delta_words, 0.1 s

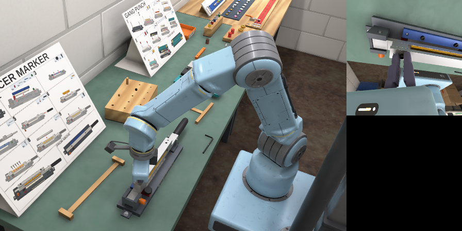R -27 771 689, 0 100 0, -1 0 100, 9. Base. Camera 1717, 5 62 78, 100 -9 0

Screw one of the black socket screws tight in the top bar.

R right 0 open 15
